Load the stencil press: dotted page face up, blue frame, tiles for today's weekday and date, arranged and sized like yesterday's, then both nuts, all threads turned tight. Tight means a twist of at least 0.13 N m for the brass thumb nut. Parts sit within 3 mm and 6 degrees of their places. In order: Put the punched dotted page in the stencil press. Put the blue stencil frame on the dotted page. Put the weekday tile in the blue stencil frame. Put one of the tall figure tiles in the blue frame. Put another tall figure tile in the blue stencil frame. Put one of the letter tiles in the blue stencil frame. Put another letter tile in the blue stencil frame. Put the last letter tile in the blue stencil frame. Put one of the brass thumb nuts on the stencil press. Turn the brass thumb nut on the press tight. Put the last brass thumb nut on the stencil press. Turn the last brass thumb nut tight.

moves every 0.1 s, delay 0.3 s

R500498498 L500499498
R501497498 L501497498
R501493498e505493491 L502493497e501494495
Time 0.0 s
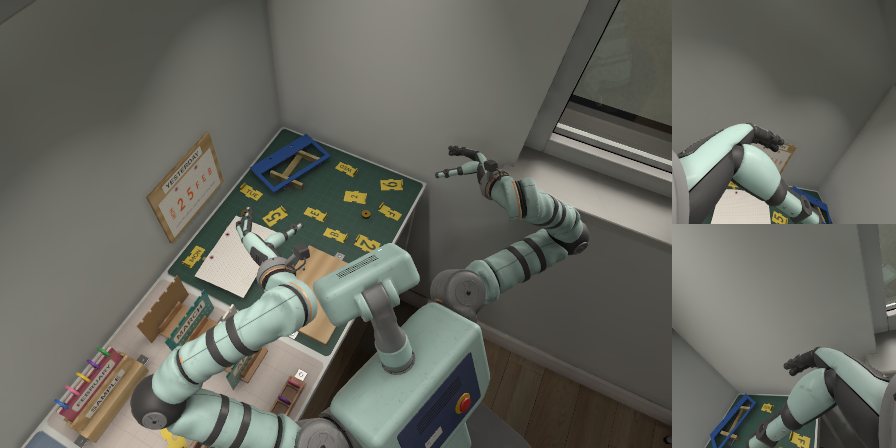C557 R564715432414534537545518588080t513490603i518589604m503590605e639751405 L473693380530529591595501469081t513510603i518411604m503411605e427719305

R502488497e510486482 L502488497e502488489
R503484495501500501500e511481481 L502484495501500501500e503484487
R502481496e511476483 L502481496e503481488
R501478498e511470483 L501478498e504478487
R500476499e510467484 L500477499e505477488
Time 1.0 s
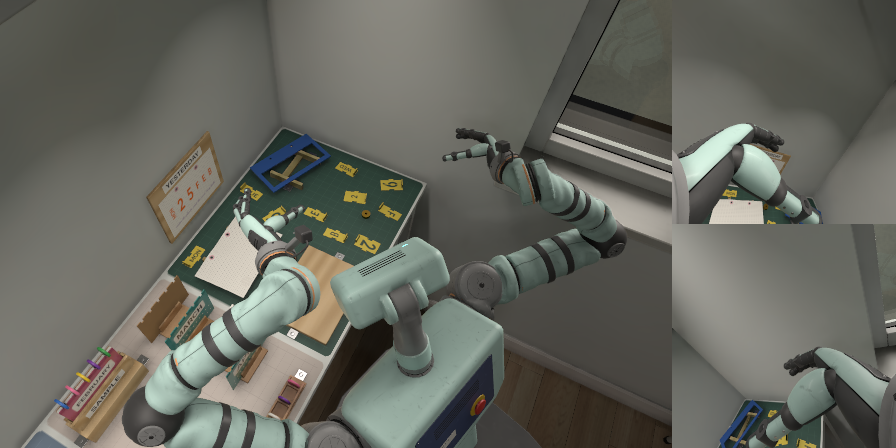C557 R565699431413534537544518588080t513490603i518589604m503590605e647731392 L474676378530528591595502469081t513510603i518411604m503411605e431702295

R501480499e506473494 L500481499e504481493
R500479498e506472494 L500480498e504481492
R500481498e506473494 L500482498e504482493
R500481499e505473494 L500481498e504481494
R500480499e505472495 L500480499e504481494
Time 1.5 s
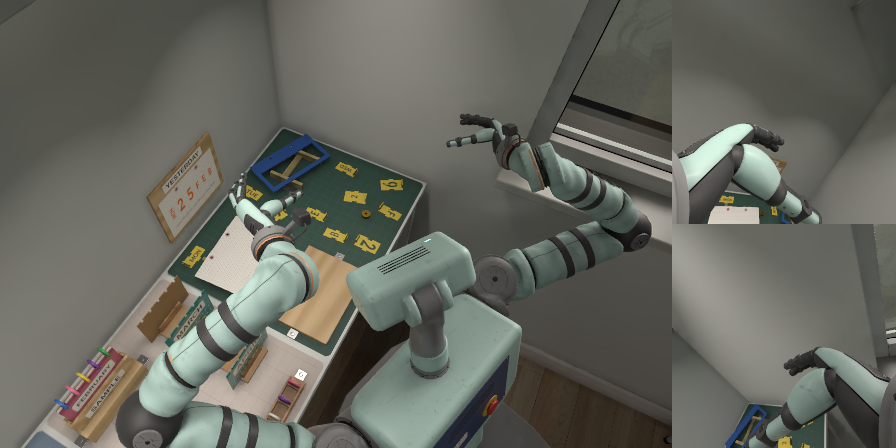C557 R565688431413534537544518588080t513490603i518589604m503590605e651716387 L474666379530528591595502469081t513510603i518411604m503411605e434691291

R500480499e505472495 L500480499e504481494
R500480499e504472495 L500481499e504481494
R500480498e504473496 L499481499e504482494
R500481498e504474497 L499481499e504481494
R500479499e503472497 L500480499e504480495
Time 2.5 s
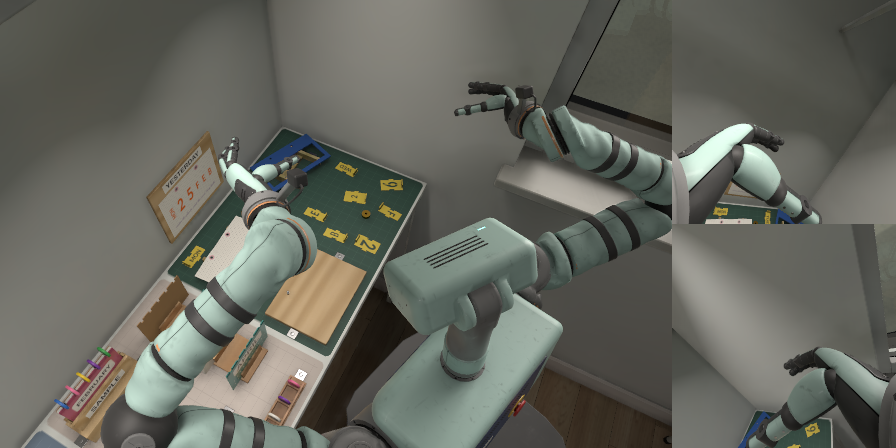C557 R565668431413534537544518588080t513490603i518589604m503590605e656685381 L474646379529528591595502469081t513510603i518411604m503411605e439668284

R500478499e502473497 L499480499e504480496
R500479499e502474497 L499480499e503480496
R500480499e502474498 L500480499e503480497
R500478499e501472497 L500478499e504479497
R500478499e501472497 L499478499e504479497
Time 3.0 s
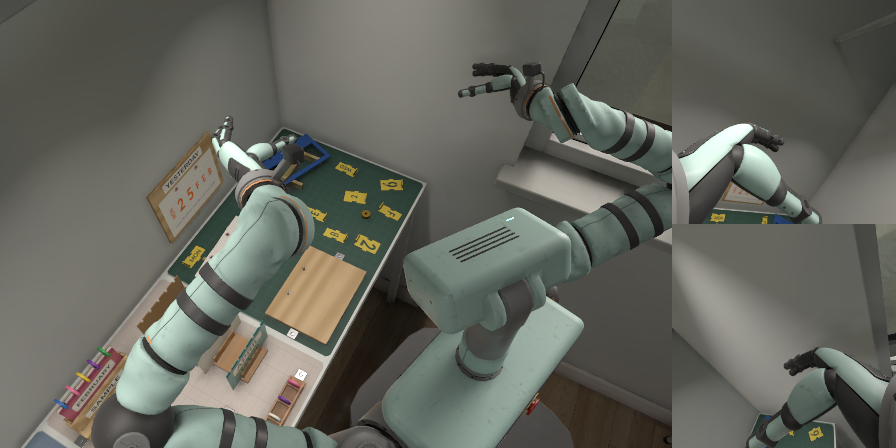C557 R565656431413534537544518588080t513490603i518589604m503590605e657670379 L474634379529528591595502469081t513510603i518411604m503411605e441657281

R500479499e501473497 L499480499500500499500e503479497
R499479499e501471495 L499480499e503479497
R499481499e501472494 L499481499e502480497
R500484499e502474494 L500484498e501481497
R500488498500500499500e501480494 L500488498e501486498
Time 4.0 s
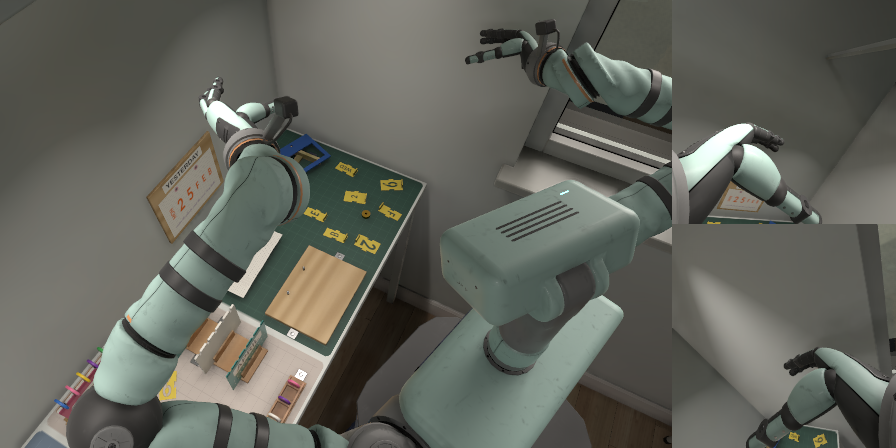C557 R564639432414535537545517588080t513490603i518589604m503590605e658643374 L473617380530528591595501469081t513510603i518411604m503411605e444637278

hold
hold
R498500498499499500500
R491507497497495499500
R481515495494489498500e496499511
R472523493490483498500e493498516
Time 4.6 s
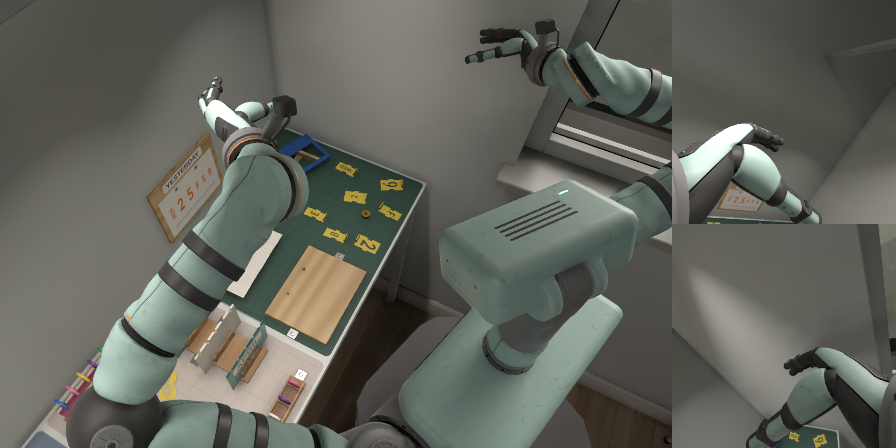C557 R564639432414535537544518588080t513490603i518589604m503590605e658642374 L473617380530528591595501469081t513510603i518411604m503411605e444637278

R465530489487479499500e491500521
R460535483484475501500e488502526
R456536478482472505500e486505531
R455535474480472510500e483508535
R457532474477475515500e481512537
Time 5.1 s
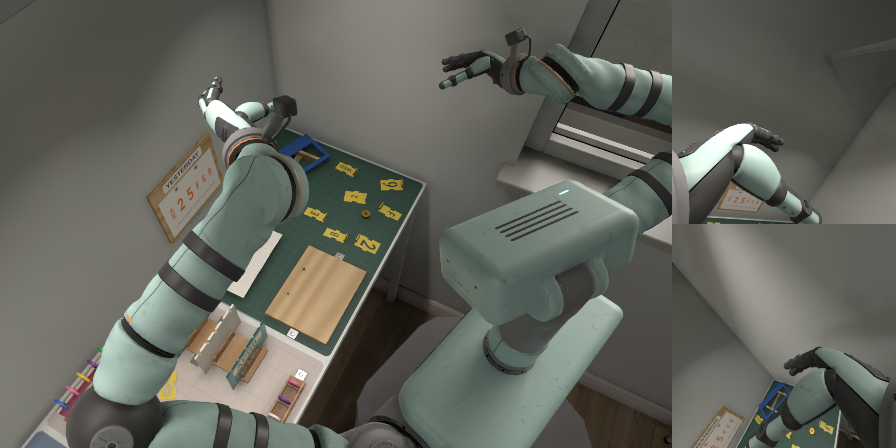C557 R549653427409541504519533593080t513490603i518589604m503590605e655642381 L473617380530528591595501469081t513510603i518411604m503411605e444637278

R460528479475481520500e479517537
R463527488473489523500
R467532500473499523500
R472542515473511519500
R479558526474521512500e476543530
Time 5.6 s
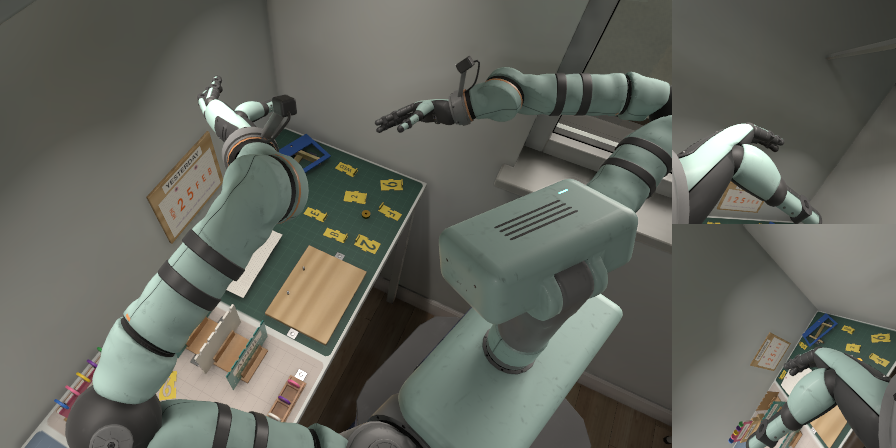C557 R525670414412505452466565568080t513490603i518589604m503590605e645647401 L473617380530528591595501469081t513510603i518411604m503411605e444637278

R488571533474529504500e477547524
R497579538473535495500e478544518
R503578538471536490500e476538514
R508575534469536488500e477536510
R513574526469536485500e477534508
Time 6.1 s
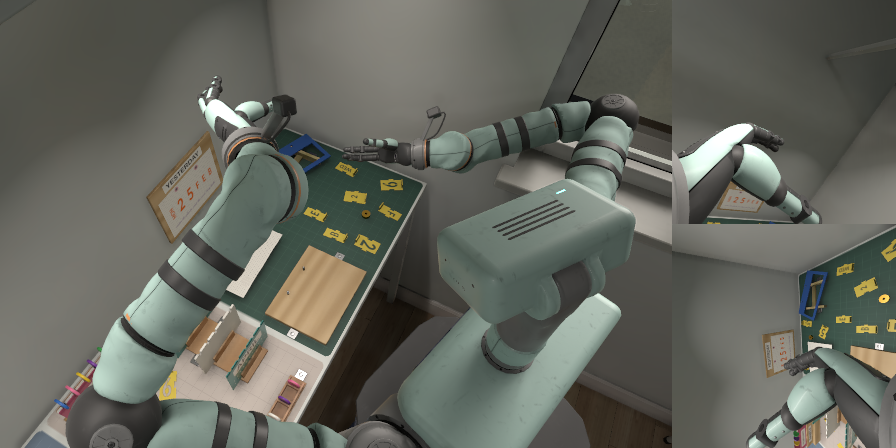C557 R513700428406466492466584542080t513490603i518589604m503590605e631669418 L473617380530528591595501469081t513510603i518411604m503411605e444637278

R518571516470534483500e478531505
R521565506471532483500e478526504
R522555499473529484500e479522502
R522546493476527485500e482520501 L501499498
R521537488479524486500e483518500
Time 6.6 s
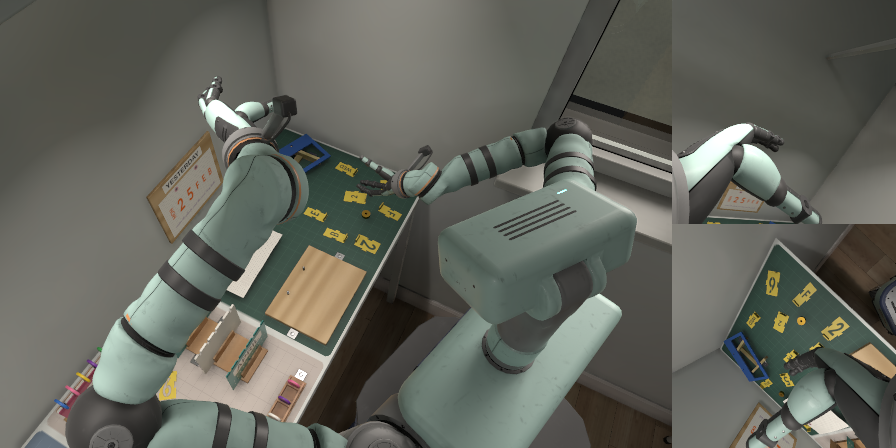C557 R520742445421506561505600497080t513490603i518589604m503590605e620689423 L473617380530528591595501469081t513510603i518411604m503411605e444637278

R518529485481520487500e485516499
R515522484484516488500e487513499
R511516485487512490500e489510499
R508510488491508493500e492508499
R505505491494505495500e495505499
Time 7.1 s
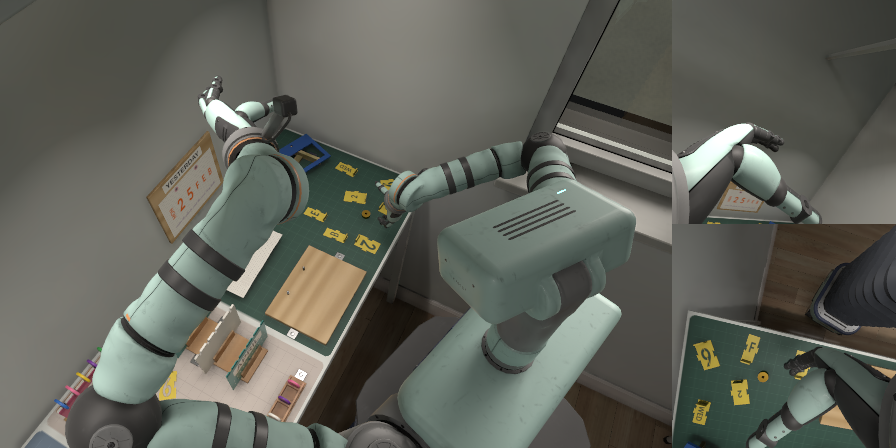C557 R532766441461551576519586452080t513490603i518589604m503590605e611699423 L473617380530528591595501469081t513510603i518411604m503411605e444637278

R503502495
hold
hold
R500498499500500500500
hold
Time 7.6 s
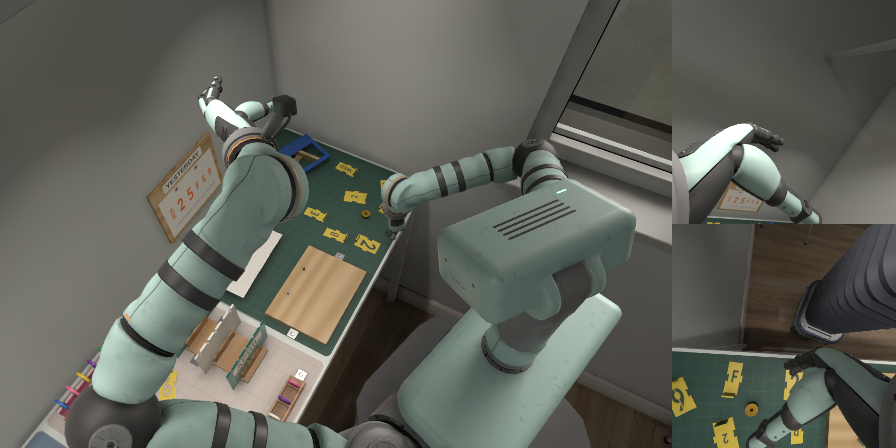C557 R536772436475564572521577439080t513490603i518589604m503590605e608703423 L473617380530528591595501469081t513510603i518411604m503411605e444637278

B500499502
B500498509
B500495520
B500492531
B500489541
B500487551
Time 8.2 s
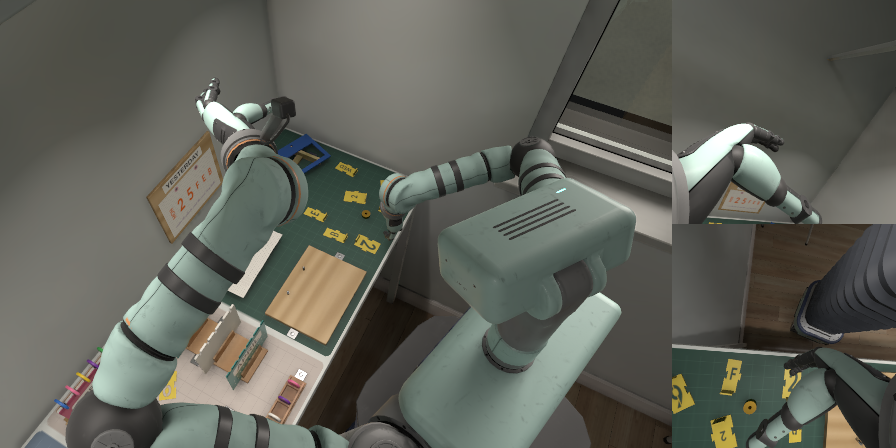C557 R533772436474564572522577440080t513490603i518589604m503590605e606703424 L472617379528528592596501471081t513510603i518411604m503411605e444637277

B500485559
B500483565
B500481570
B500480574
B500480576
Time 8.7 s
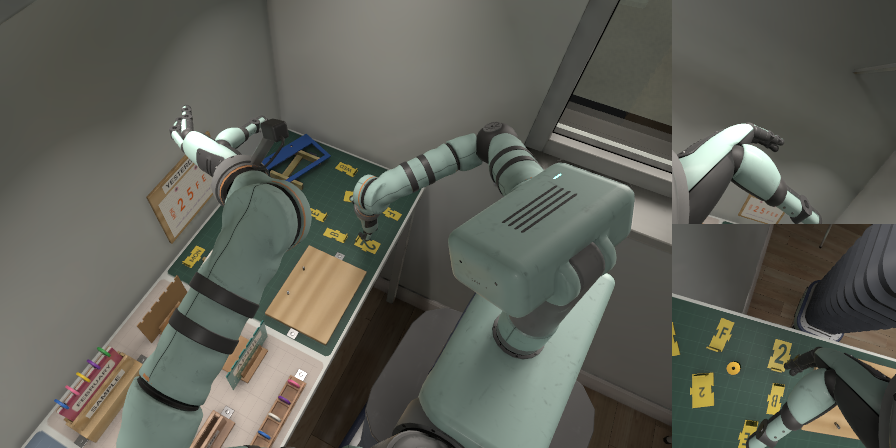C557 R514772435460564566533577445080t513490603i518589604m503590605e590703435 L464617366510528595599501489081t513510603i518411604m503411605e455637262

B500480576
B500481575
B500481572
B500482567
B500484560
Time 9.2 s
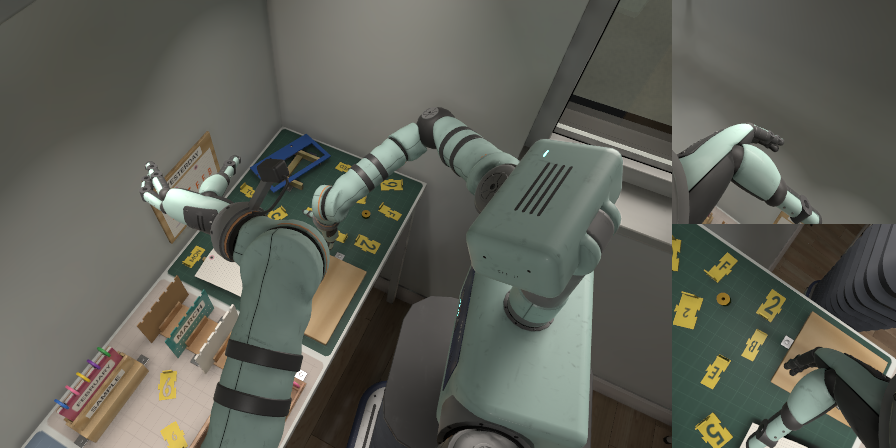C557 R489772426445564553546577456080t513490603i518589604m503590605e559703447 L458617348485528595599501515081t513510603i518411604m503411605e479637243

B500486553
B500488545
B500491535
B500494524
B500497513
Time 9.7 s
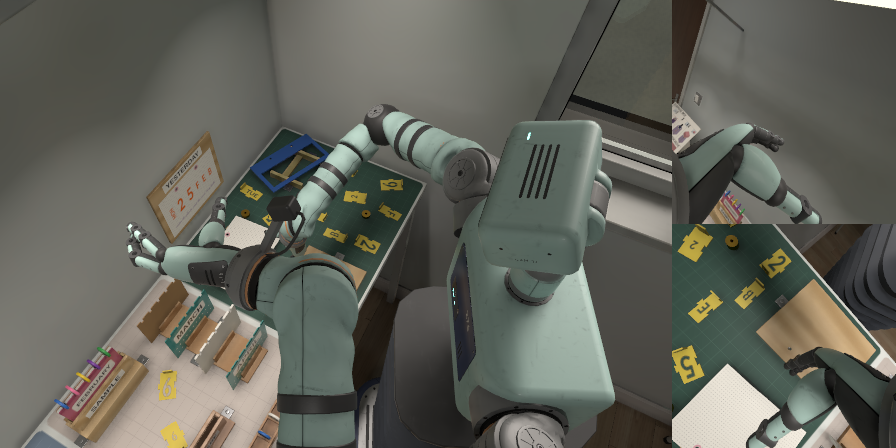C557 R465772411433564537556577469080t513490603i518589604m503590605e530703450 L457617327460528587591501541081t513510603i518411604m503411605e503637233

hold
hold
hold
hold
hold
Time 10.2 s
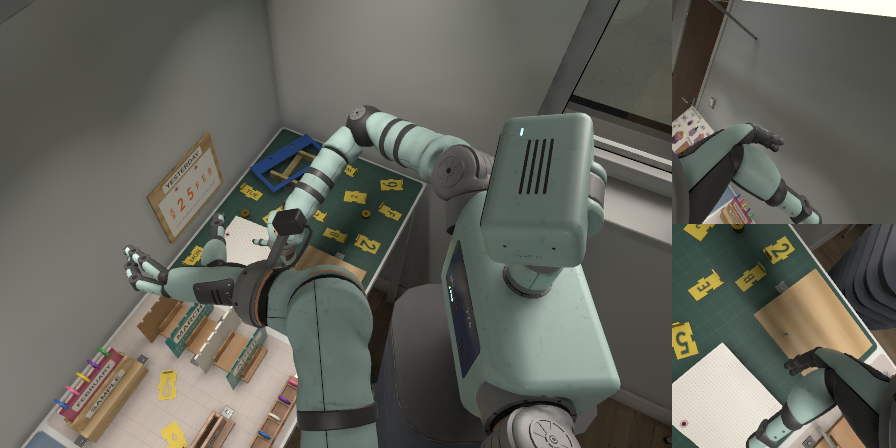C557 R461772407430564532558577473080t513490603i518589604m503590605e520703449 L457617322455528585588501547081t513510603i518411604m503411605e511637230

hold
Ri501500500
Rm501500500
Ri502500500
Rm502500500
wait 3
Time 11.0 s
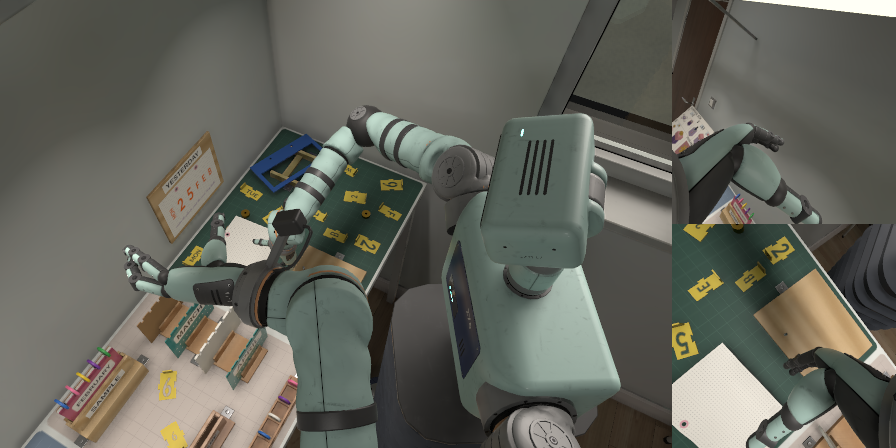C557 R461772407430564532558577473080t513490603i519589604m504590605e520703449 L457617322455528585589501547081t513510603i518411604m503411605e511637231

hold
R501500500t500504501i500492501m500495500 L502502494
R501501500t500510501i500487501m500489500 L502506487
R502504499t500511501i500486501m500488500 L502511477
R502507500t500513500i500489500m500488500 L502517466
R502509500t500511500i500489500m500488500 L502522458
R502511500t500511500i500489500m500488500 L502525453
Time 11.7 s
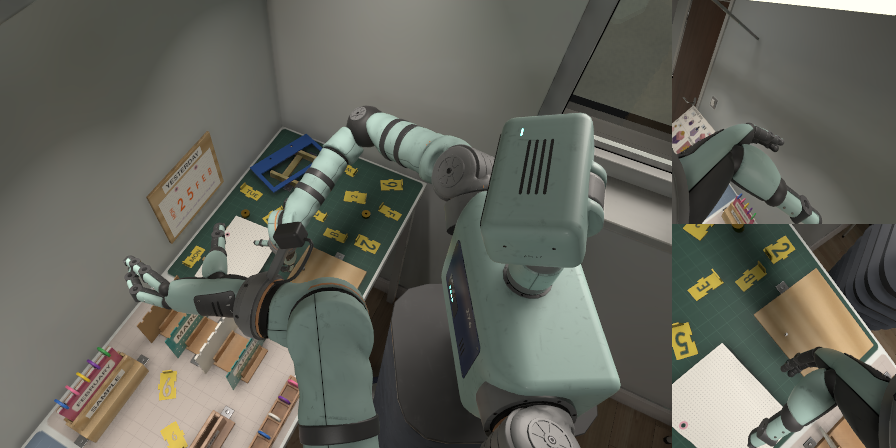C557 R461773407430564532558577473072t513496605i520579606m505582605e520703449 L458619319455528585588501547081t513510603i518411604m503411605e512638228

R502510500t500512500i500489500m500488500 L502527452
R502508501500501500500t500511500i500495500m500488500 L502527453
R502505501t500510500i500494500m500495500 L503523458
R502502501t500503500m500495500 L503519465
R501501501t500503500m500498500 L501513476
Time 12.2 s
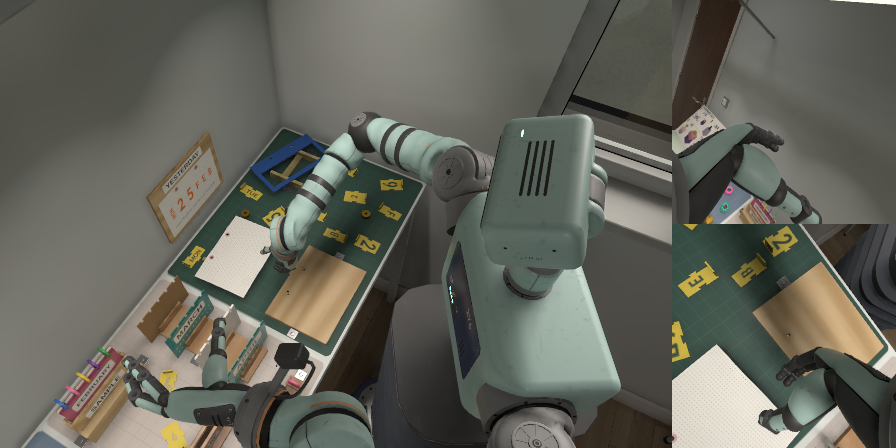C557 R461779407431564533558577473037t513513605i520562606m505564605e521707448 L458633294455528585589501547081t513510603i518411604m503411605e527650210

Rt500507499i500495499m500494499 L501507486
Rt500502500i500500499m500499500 L501503494
Ri500501500
hold
hold
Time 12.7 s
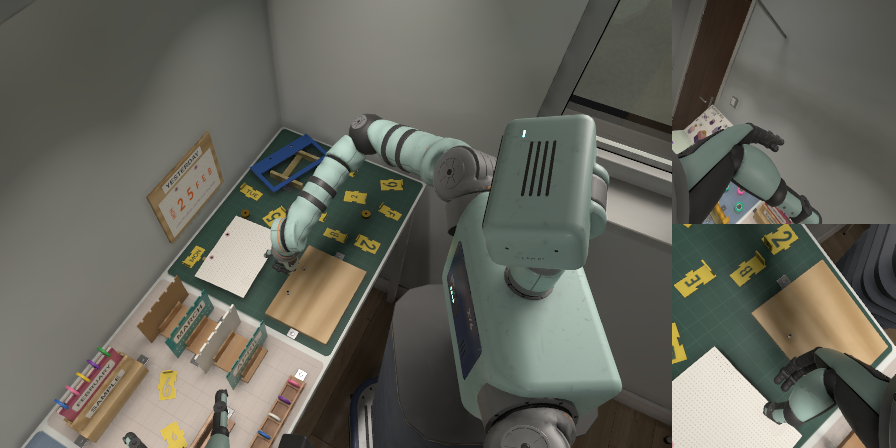C557 R461780407431564533558577473021t513522604i520556605m505556605e521708447 L458642280455528585589501546081t513510603i518411604m503411605e546653202

hold
L501499500
R502498500 L501499500
R502497500 L502498500
hold
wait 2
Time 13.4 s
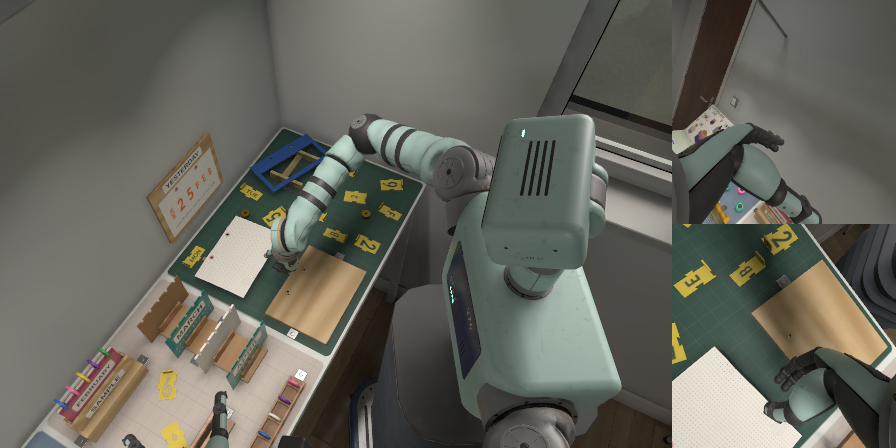C557 R462780407431564533558577472023t513521605i520558605m505557605e521708447 L458642279455528585589501547081t513510603i518411604m503411605e547653202

R500502501
R498506502499500499500
R495512503498500497500
R492517504497500495500
R490517505498500496500
R490513506499500497500
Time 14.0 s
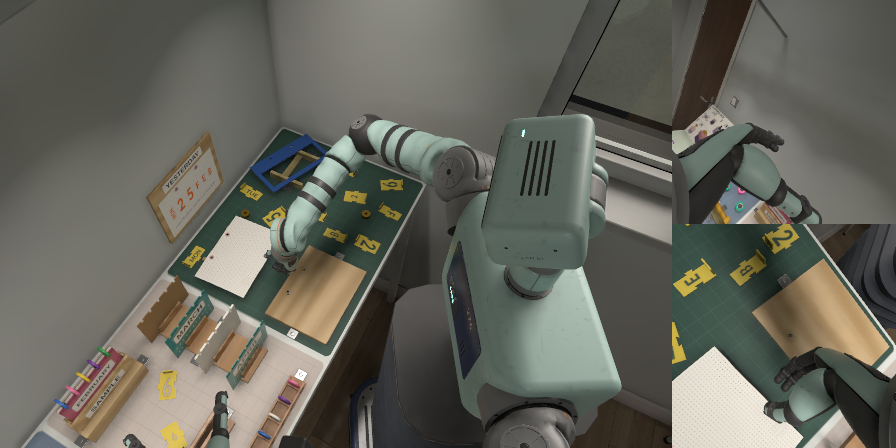C557 R461781408431565533558576472023t513521605i520558605m505557605e521708447 L458642279455528585589501547081t513510603i518411604m503411605e547653202

R490507506499500498500
R489503506
R489501506
R490499505
R493499504
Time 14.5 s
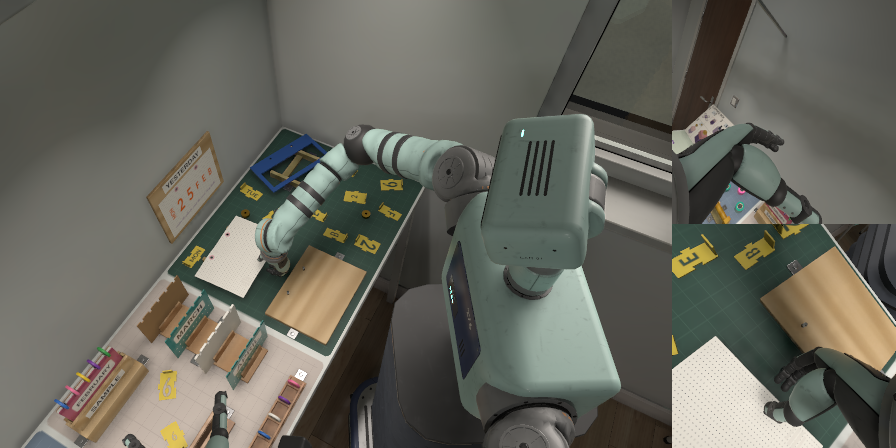C557 R456790410436571531564571470023t513521605i520558605m505557605e518712443 L458642279455528585588501547081t513510603i518411604m503411605e547653202

R496499503
hold
R500499500
hold
hold
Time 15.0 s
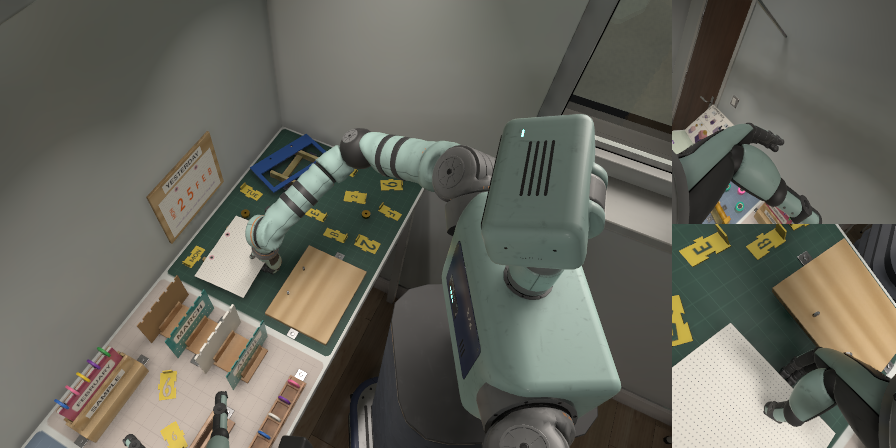C557 R450791413436571530564571470023t513521605i520558605m505557605e516712441 L458642279455528585588501547081t513510603i518411604m503411605e547653202

R502498500501500502500t500503500i500497500m500497500
R502498500502500504500t500505500i500494500m500495500
R502499500503500508500t500505500m500495500
R502499500505500511500t500505500i500494500m500495500
R503498499507500514500t500505500i500494500m500495500
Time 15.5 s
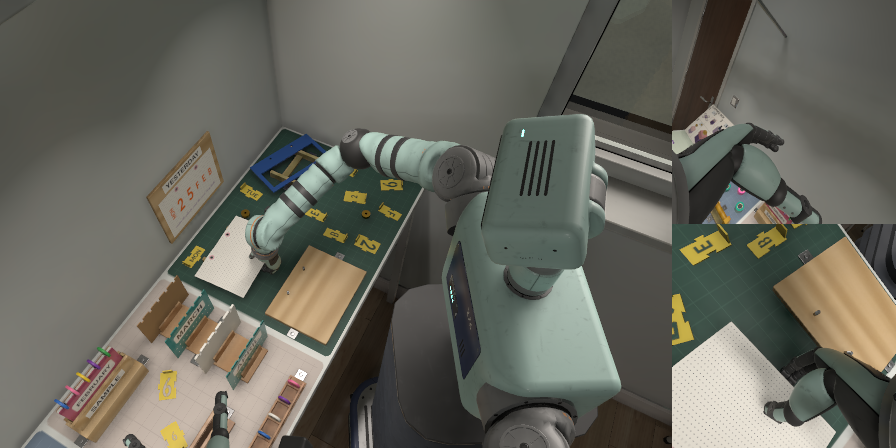C557 R450791413435570531563572470023t513522605i520558606m505557605e517712441 L458642279455528585588501547081t513510603i518411604m503411605e547653202

R503498499508500516500t500505500i500494500m500495500
R502498499508500516500t500505500i500494500m500494500
R503498499507500515500t500505500i500494500m500494500
R503496499507499515500t500505500i500495500m500494500
R503494499507499515500t500502499m500499499
